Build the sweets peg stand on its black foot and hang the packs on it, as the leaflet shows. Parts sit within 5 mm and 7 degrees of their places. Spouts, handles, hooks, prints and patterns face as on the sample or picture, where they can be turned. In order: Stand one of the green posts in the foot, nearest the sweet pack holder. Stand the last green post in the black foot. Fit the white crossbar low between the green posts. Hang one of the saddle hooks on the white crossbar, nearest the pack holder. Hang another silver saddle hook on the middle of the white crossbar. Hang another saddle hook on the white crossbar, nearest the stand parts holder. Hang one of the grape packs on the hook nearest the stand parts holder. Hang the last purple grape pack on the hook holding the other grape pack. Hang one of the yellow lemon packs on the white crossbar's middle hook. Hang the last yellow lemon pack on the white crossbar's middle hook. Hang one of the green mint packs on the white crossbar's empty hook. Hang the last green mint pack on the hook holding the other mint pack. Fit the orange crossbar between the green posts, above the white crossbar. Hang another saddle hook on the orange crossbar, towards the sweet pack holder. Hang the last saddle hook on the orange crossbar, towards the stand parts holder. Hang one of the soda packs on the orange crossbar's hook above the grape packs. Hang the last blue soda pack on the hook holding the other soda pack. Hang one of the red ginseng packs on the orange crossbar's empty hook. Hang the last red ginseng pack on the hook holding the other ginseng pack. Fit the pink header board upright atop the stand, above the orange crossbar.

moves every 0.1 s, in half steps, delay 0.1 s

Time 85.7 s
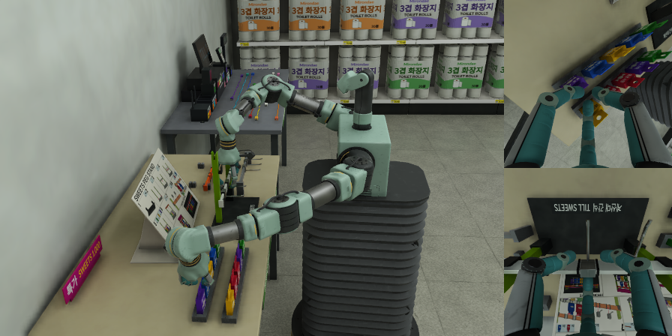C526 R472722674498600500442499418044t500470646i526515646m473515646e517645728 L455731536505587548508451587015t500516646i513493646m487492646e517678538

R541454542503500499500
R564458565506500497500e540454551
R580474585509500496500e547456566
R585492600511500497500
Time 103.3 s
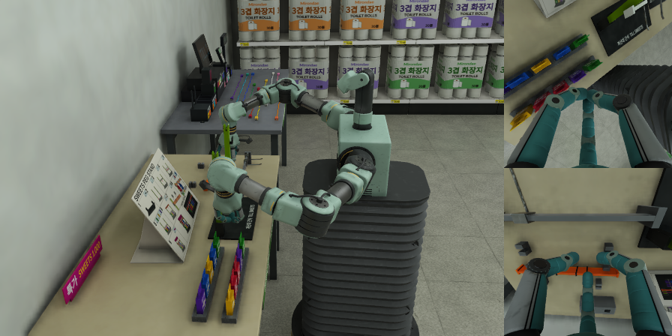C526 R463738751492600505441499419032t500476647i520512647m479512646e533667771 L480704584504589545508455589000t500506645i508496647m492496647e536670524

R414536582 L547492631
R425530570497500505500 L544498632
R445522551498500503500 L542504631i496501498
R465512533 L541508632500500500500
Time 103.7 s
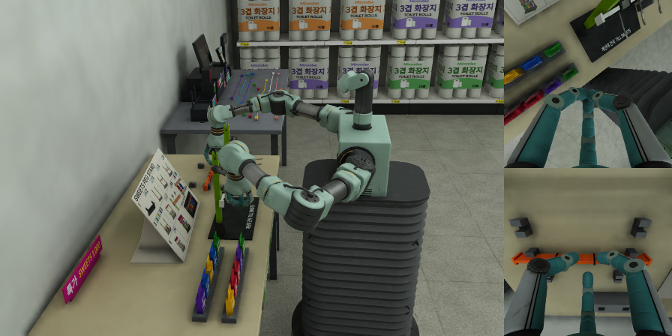C526 R449745764491600502442496419032t500476647i520512647m479512646e524677763 L487704606504590543509457590000t500506645i508496647m492496647e528669530

L540512631e427486566
R495498504 L536516634e423484578
L532520632498498499500t500499500
L530524633
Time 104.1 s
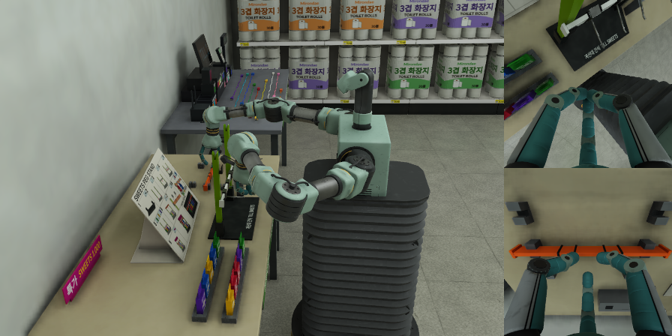C526 R445746767490599501442495419032t500476647i520512647m479512646e522679759 L493706628504590543509457590000t500506645i508496647m492496647e516666541

L525526632
L523526633499500502500t500499499
L518528633
L515530634
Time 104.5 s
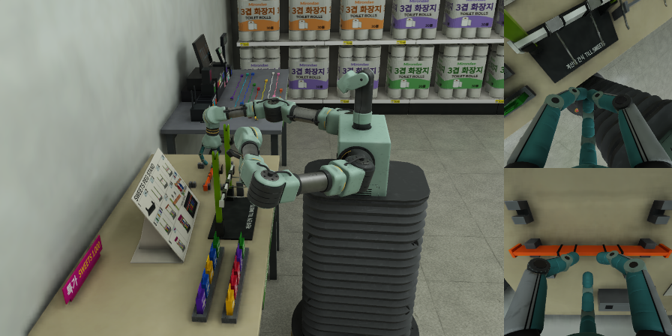C526 R445746767490599501442495419032t500476647i520512647m479512646e522679759 L496710647504591541508458591000t500506645i508496647m492496647e506666554

L512534632500500500500
L507534631
L503536631
L498536628499500502500
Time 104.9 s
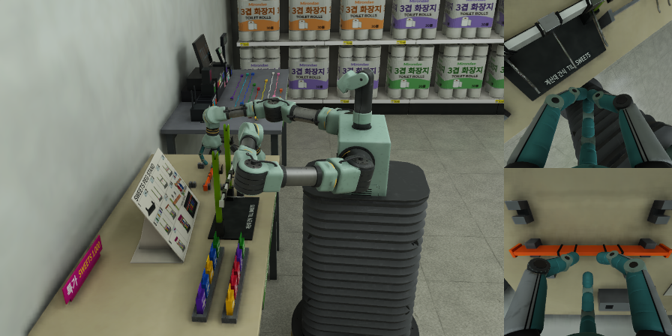C526 R445746767490599501442495419032t500476647i520512647m479512646e522679759 L497717672504591541508459591000t500506645i508496647m492496647e494667581

L495534617
L494528598
L493520572
L496512546
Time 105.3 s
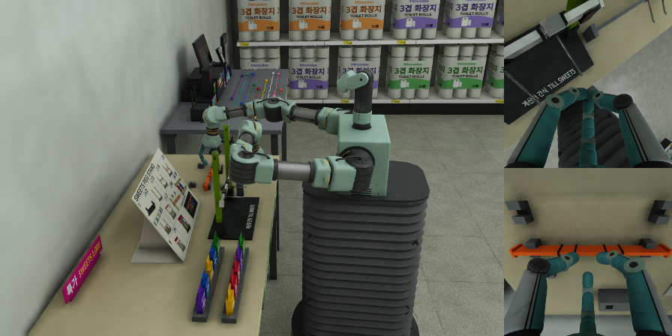C526 R445746767490599501442495419032t500476647i520512647m479512646e522679759 L496723692504592540509460591000t500506645i508496647m492496647e491670599

hold
hold
hold
hold
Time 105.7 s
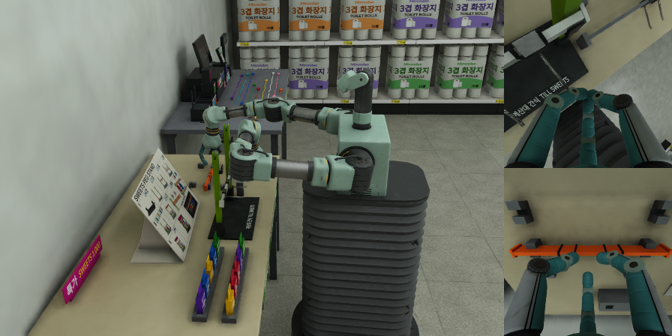C526 R445746767490599501442495419032t500476647i520512647m479512646e522679759 L496724696504592540509460591000t500506645i508496647m492496647e491671602

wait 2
R506496494 L499498495
L500498493
L500498493
hold
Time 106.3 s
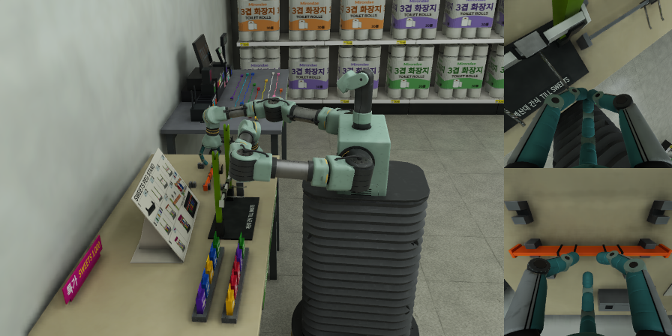C526 R445746767490599501442495419032t500476647i520512647m479512646e522679760 L495724696504592540509460591000t500506645i508496647m492496647e491671602

R505496496
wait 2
L505498487
L508496474498500499500t500502500i499499498m501500498
L512496447t500508501i504496500m497497500
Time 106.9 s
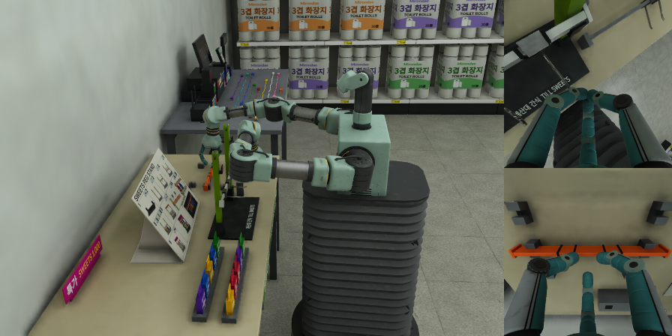C526 R445746767490599501442495419032t500476647i520512647m479512646e522679760 L495724695504592540509460591000t500506645i508496647m492496647e491671600

L517496422496500500500t500511501i507495500m494495500
L522496395494500499500m494496501
L522496379494500499500
L519496368494500499500t500501500i501499500
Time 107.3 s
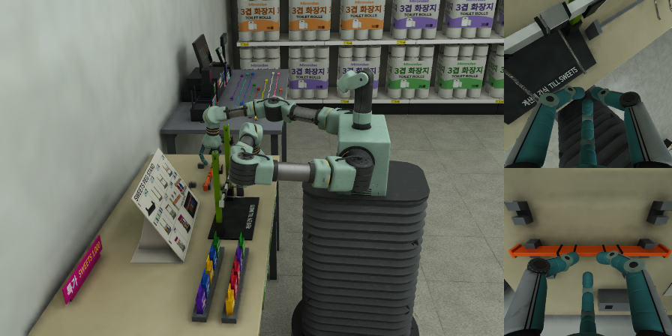C526 R445746767490599501442495419032t500476647i520512647m479512646e522679760 L498724682504593538508462592016t500517646i514492647m487492647e492670587

L516496364494500499500
L510496363
L506496365495500497500t500499501i499501500m500501500
L499496366
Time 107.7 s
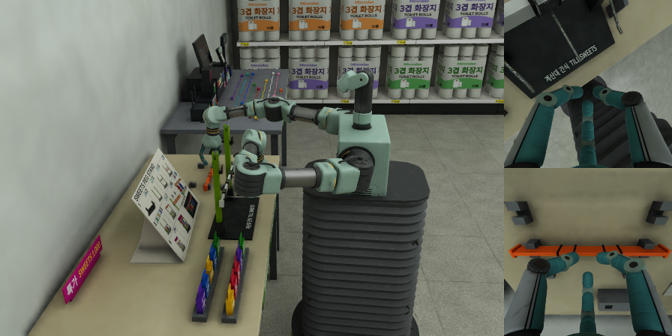C526 R445746767490599501442495419032t500476647i520512647m479512646e522679760 L500724660504593535508464593018t500517646i514491647m486491647e499669566

L495496365
L486496365497500498500e572502382
L480498366e576504392
L475498368e579504403
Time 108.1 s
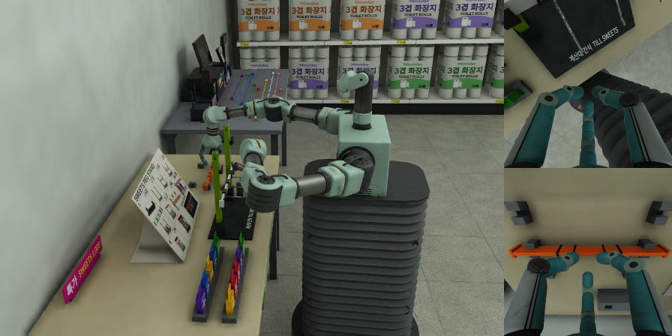C526 R445746767490599501442495419032t500476647i520512647m479512646e522679760 L499723637506594534508466594016t500516647i514492647m486492647e511670546

L469500369
L464500371
L458500372500500500500
L453500374
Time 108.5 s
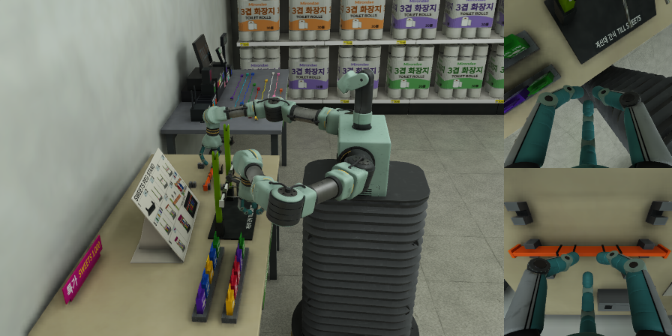C526 R445746766490599501442495419032t500476647i520512647m479512646e522679760 L494724615506594534507466594016t500516647i514492647m486492647e525672532

L449502376502500501500
L445504378503502499500
L443504379504502500500
L442506381
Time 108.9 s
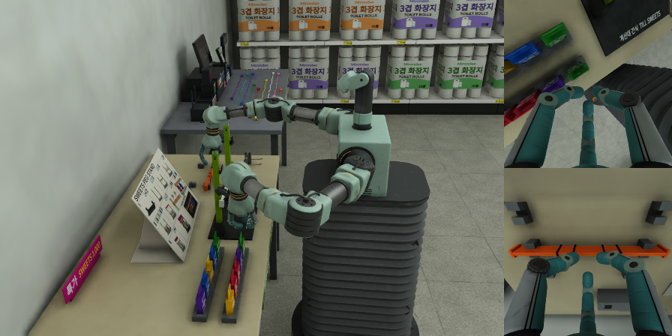C526 R445746766490599501442495419032t500476647i520512647m479512646e522679759 L487724597506594535507465593016t500516647i514492647m486492647e532674526

L440506380503500502500
L439508382503500502500
L439508382506500501500e496500502
L439510382508500502500e482494511
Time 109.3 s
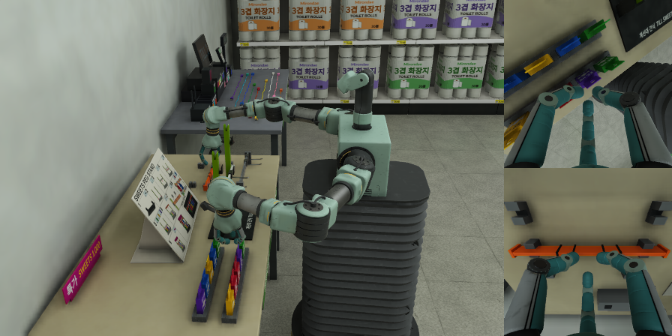C526 R445746766490599501442495419032t500476647i520512647m479512646e522679759 L475726574506592538508462592016t500516647i514492647m486492647e536676523

L438510383508500502500
L439512382508500502500
L440512384508500502500
L446512393508500502500
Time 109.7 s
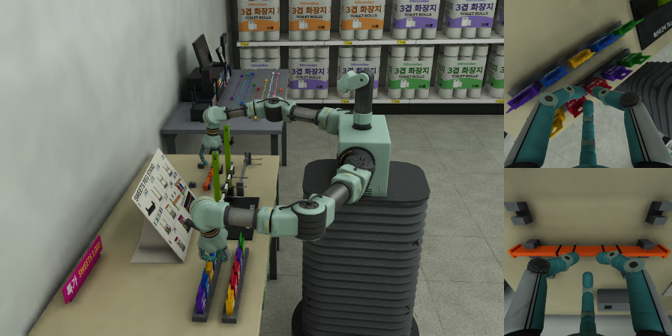C526 R445746766490599502442495419032t500476647i520512647m479512646e522679759 L465728554506590543508457590016t500516647i514492647m486492647e531675526

L453510406508500502500
L467508430506500501500
L477504452505500503500
L490500473
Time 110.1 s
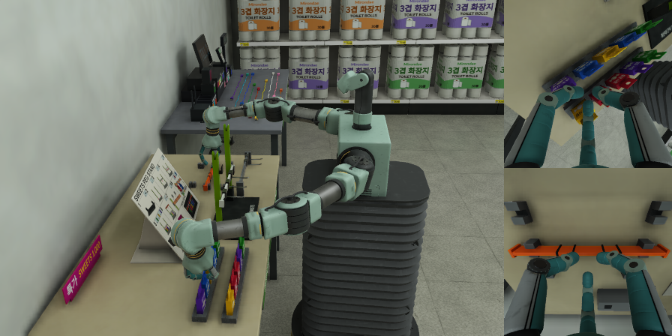C526 R445746766490599502442495419032t500476647i520512647m479512646e522679760 L457730539506588548508452587016t500516647i514492647m486492647e520676535

hold
hold
hold
hold
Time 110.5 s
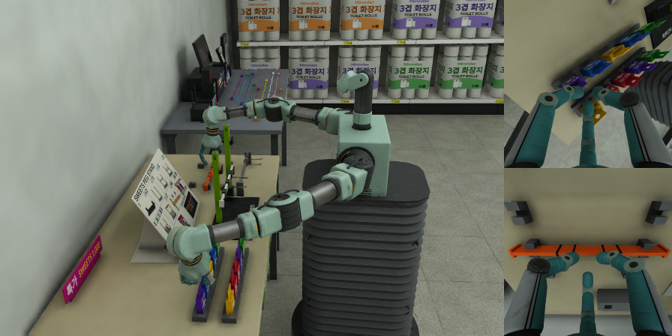C526 R445746766490599502442495419032t500476647i520512647m479512646e522679760 L456731536505587548508451587016t500516647i514492647m486492647e518677537

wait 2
L506496506
L507496508
L507496508
L505496507
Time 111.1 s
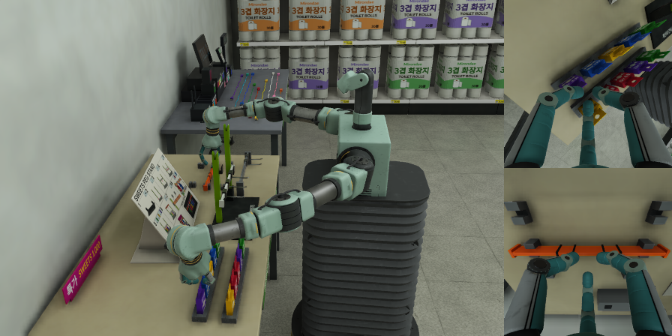C526 R445746766490599502442495419032t500476647i520512647m479512646e522679760 L456731537505587548508452587016t500516647i514492647m486492647e519676536

hold
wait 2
L502502508
L501510514
L500524521
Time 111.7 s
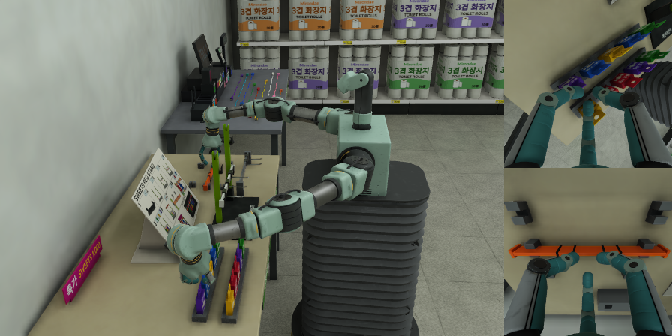C526 R445746766490599502442495419032t500476647i520512647m479512646e522679760 L456731538505587548508452587016t500516647i514492647m486492647e519677536

L499532522
L499532518
L500526512
L503514506
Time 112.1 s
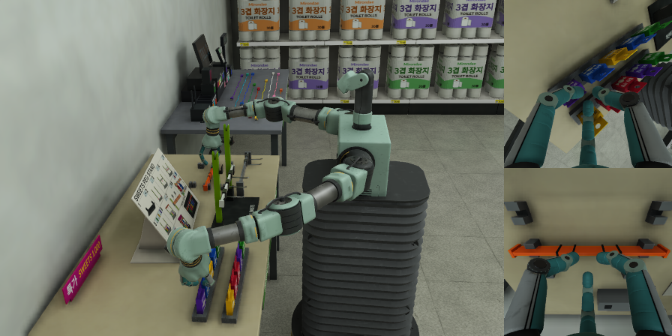C526 R445746766490599502442495419032t500476647i520512647m479512646e522679760 L455736540505587548508452587016t500516647i514492647m486492647e519679536

hold
L505500503
hold
hold
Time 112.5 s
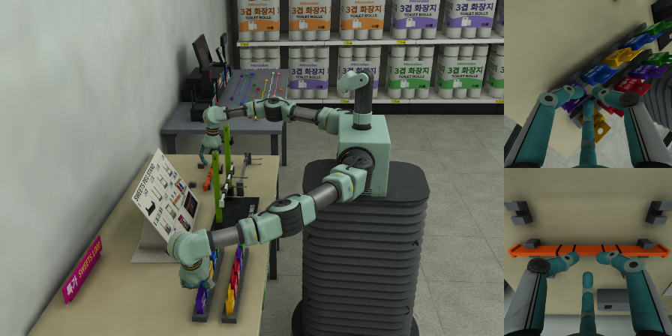C526 R445746766490599502442495419032t500476647i520512647m479512646e522679760 L455738541505587548508451587016t500516647i514492647m486492647e520680535

Lt500494500i496503500m505502500
hold
Lt500494500i496503500m505503500
Lt500494500i495503500m505503500
Lt500494500i495503500m505503500
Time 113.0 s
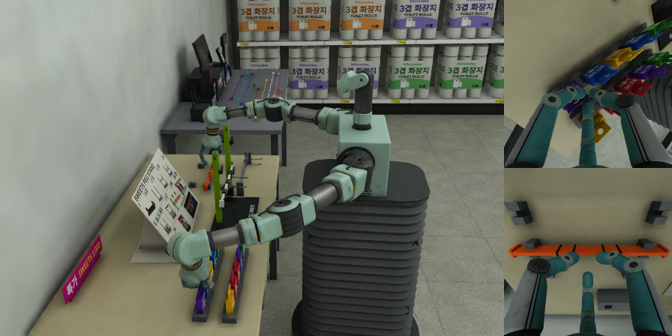C526 R445746766490599502442495419032t500476647i520512647m479512646e522679760 L455738541505587548508451587005t500510647i510495647m491494647e520680535

Li495503500m505503500
Lt500497498i496502498m504502498
Lt500493495i491505494m509505494
Lt500489493i487507490m513508490
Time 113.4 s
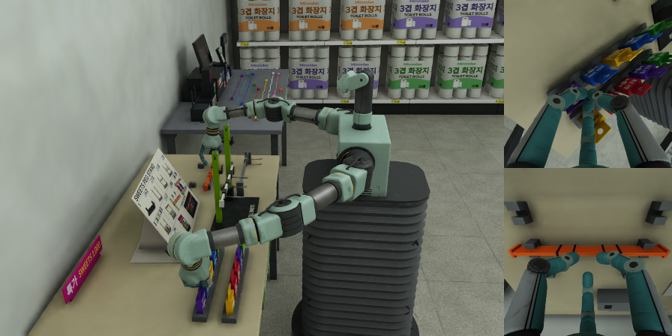C526 R445746766490599502442495419032t500476647i520512647m479512646e522679760 L455738541505587548508451587000t500507648i508496648m493496648e520680535

Lt500489493i486507490m514508490
L503490502t500490494m514506491
L503480502t500491495i487505492
L507468504
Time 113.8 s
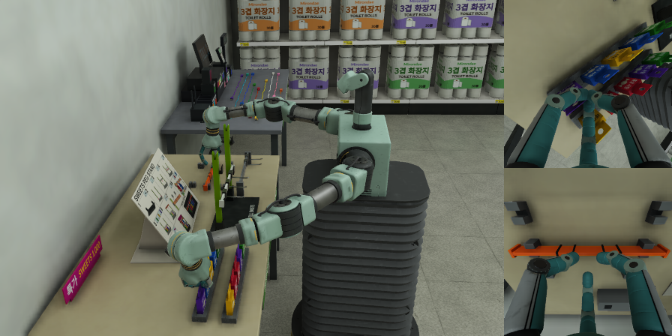C526 R445746766490599502442495419032t500476647i520512647m479512646e522679760 L455738541505587548508452587000t500505645i507498646m494498646e519680535

L514456504
L530452501
L548452497
L558460496i488506493m512507492
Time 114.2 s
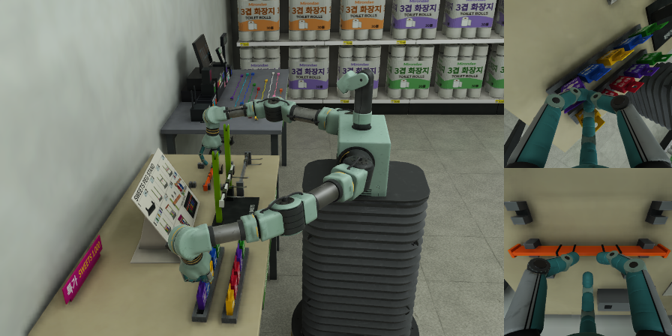C526 R445746766490599501442495419032t500476647i520512647m479512646e522679760 L457731541504588548508452587000t500503645i506497645m495497646e524676532

L553470496t500492496
L537482500
L520490502m514507491
L508494502i486508491
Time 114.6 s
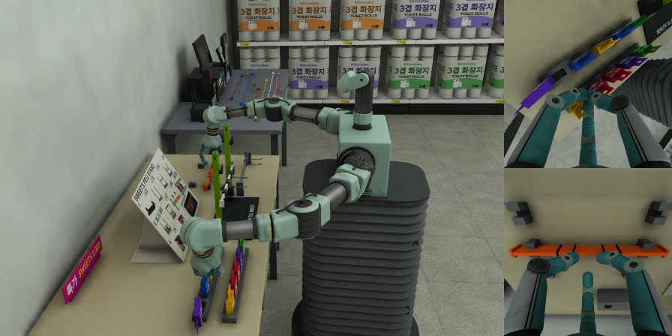C526 R446746766490599502442495419032t500476647i520512647m479512646e522679759 L465727540504588548508452587000t500505646i507496646m493497647e532675526

hold
Lt500497498i494504496m507504496
Lt500499499i496501498m504502498
Lt500499499i496501498m504501498
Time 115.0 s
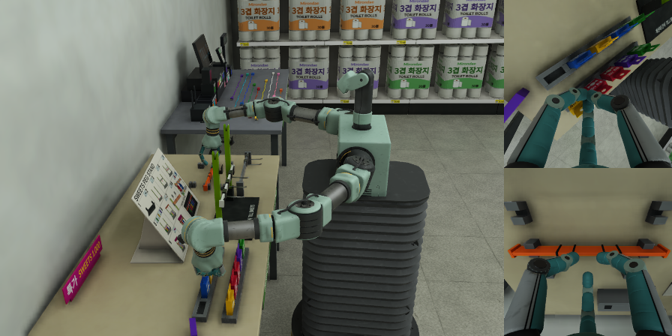C526 R445746766490599502442495419032t500476647i520512647m479512646e522679759 L465727540504587548508452587000t500506646i508496647m492496647e532675526

Lt500499499i496501498
L502496501
hold
hold
L502496501
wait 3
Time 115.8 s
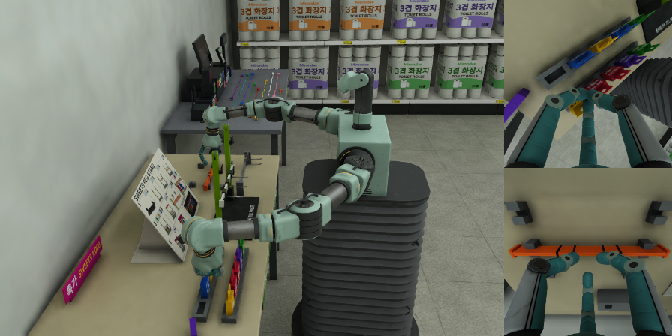C526 R445746766490599502442495419032t500476647i520512647m479512646e522679759 L465727540505587548508451587000t500506646i508496647m492496647e532675526

B500504500
B502516500
B504531500
B505543500
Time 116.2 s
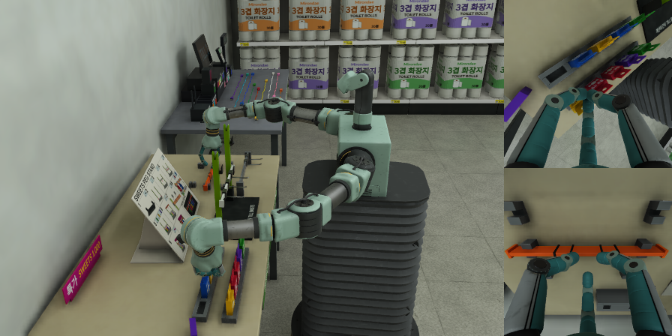C526 R444746763489599501442494419032t500476647i520512647m479512646e520679754 L464726536504588548509452587000t500506646i508496647m492496647e530675521

B505546500
Lt500499499 B504541500
B503527500
hold
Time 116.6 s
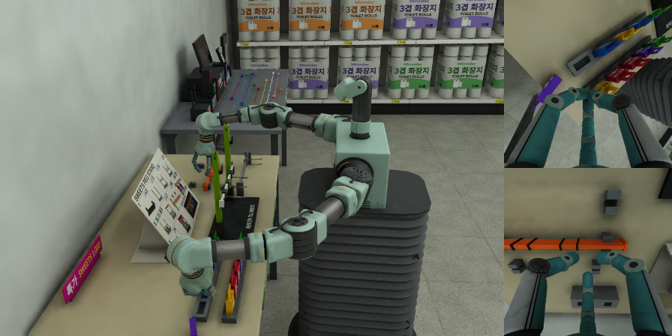C526 R439745743490599502442496419032t500476647i520512647m479512646e516679738 L459728516505587549508451587000t500506645i508496647m492496647e526675505

hold
hold
hold
hold
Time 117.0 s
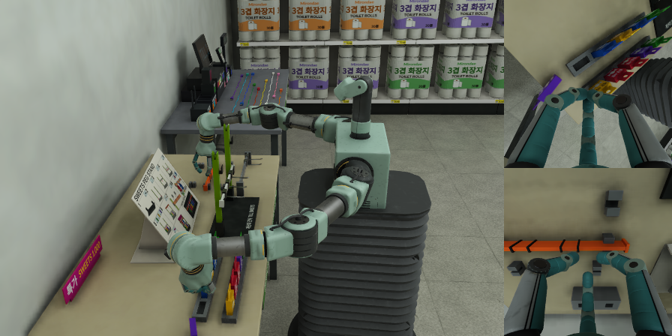C526 R440747747490599501442495419032t500476647i520512647m479512646e517679739 L459726520504588548509452587000t500506645i508496647m492496647e526675505

hold
hold
Lm504501498
hold
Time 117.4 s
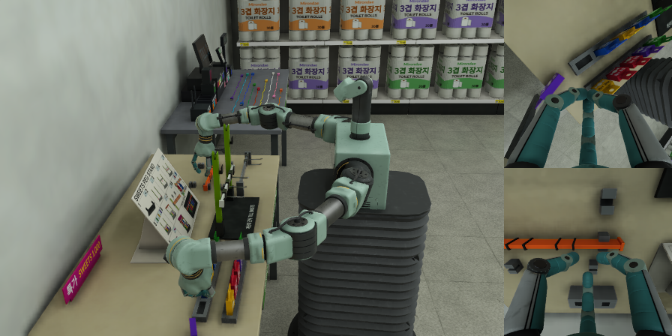C526 R439746745490599502442495419032t500476647i520512647m479512646e516679738 L459727518505587548508451587000t500506645i508496647m492496647e526675505

hold
hold
hold
L503498499499494497500
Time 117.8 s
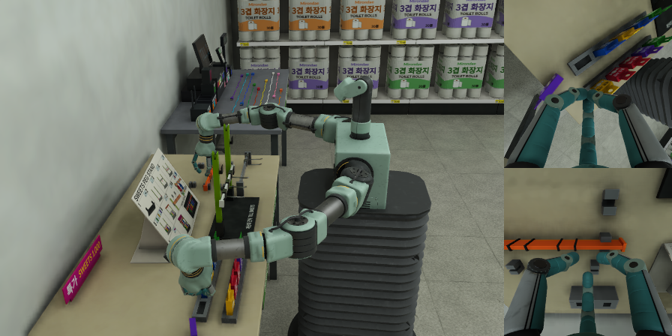C526 R440746745490599502442495419032t500476647i520512647m479512646e516679738 L459727518505587548508451587000t500506645i508496647m492496647e526675505

L503498499500486493500t500508502i504496501m496496501
L501500498498472487500t500525504i524485503m476484503
L500502496499460481500t500549502i535479502m465478502
L498506492499444474500t500540500i538478499m462478499
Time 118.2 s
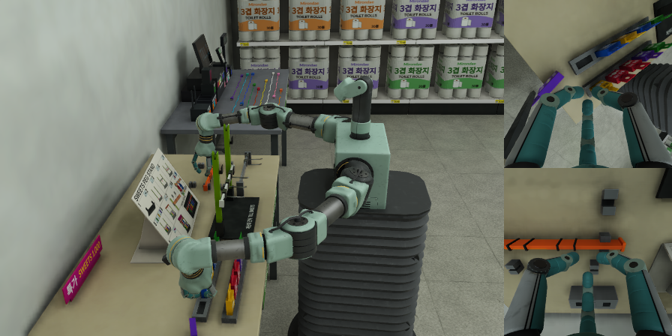C526 R440746745490599502442495419032t500476647i520512647m479512646e516679738 L459727518504587548494452587045t500531650i525484650m474484650e526676505

L499508490498434467500t500528497
L498510487499426462500
L498510487499426462500i505498499
L498508487499424462500m498500499
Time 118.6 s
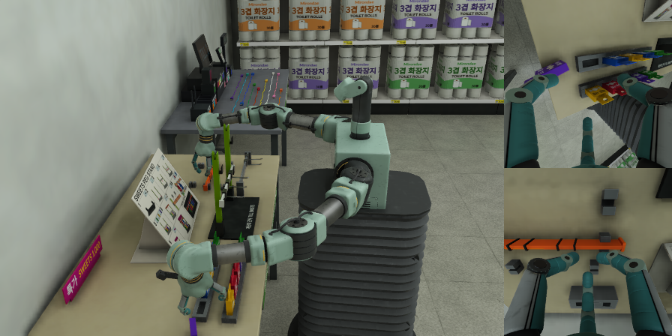C526 R440746745490599502442495419032t500476647i520512647m479512646e516679738 L458729516502587549457456579100t500558647i550470647m450470647e526676505

L499508490499426462500t500499500m500501499
L500508488499424462500t500499500
L498508487499424462500
L497510489499424462500
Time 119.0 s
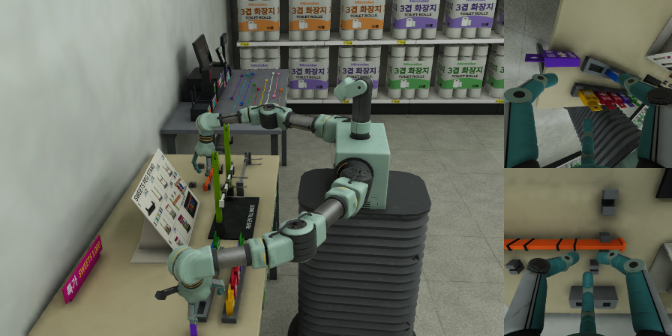C526 R440746745490599502442495419032t500476647i520512647m479512646e516679738 L457731514500587549420470552100t500558647i550471647m450471646e526678505

L497510489499424462500
L497510489499424462500
L498508487499424462500
L500508488500424463500
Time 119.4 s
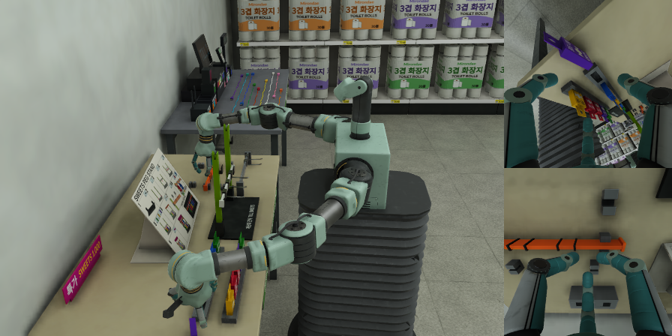C526 R440746745490599502442495419032t500476647i520512647m479512646e516679738 L456734511497587548400493507100t500558647i550471647m450471646e525679505

L499508490500424463500
L497508489500424463500
L497508489500424463500
L497510489500424463500
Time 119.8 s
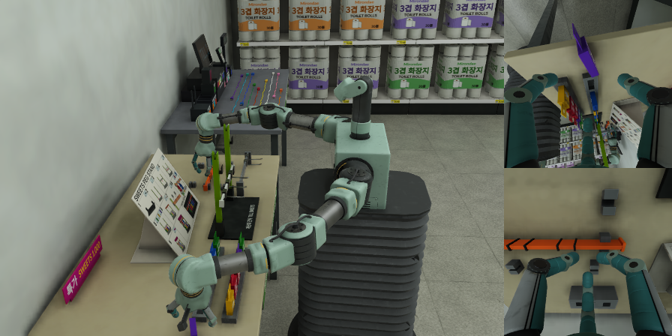C526 R440746745490599502442495419032t500476647i520512647m479512646e516679738 L456735509495588548406512469100t500558647i550471647m450471646e525680505

L500510488500424463500
L498510487500424463500
L498508487500424463500
L497508489500424463500
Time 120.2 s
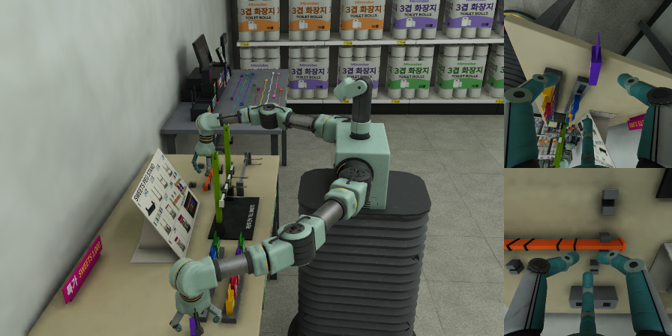C526 R440746745490599502442495419032t500476647i520512647m479512646e516679738 L455738507494589546432530433100t500558647i550471647m450471646e525681505

L499508490502424464500
L499508490502424464500
L499508490501424466500
L499508490500430468500
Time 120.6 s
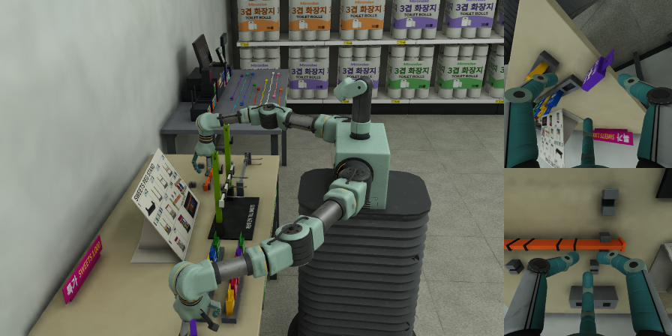C526 R440746745490599502442495419032t500476647i520512647m479512646e516679738 L454740504493590544480541411100t500558647i550471647m450471646e523682506

Re494506490 L498506492500440472500e483498513
L500504496500454479500
L501500498501470487500
L503498499501484494500
